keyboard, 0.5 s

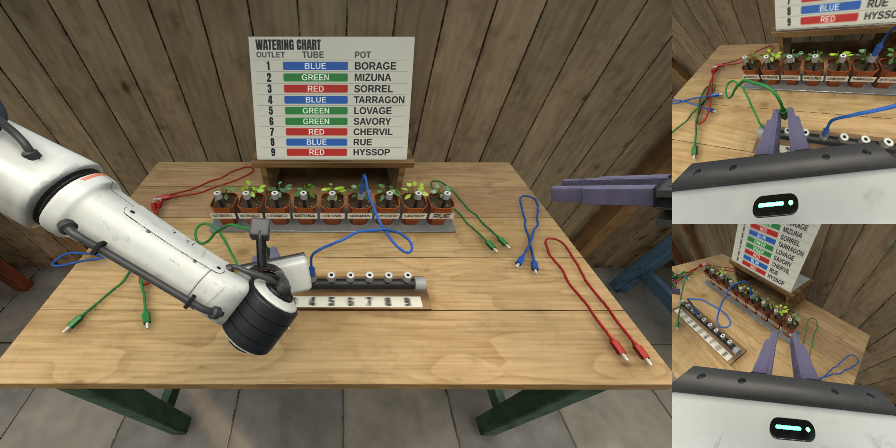R 380 289 363, -45 56 70, 84 0 54, 24. L -134 434 342, -21 59 78, 97 0 26, 13. Base. Head 0 45. Camera 575, 0 71 70, 100 0 0

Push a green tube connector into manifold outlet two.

L> x13
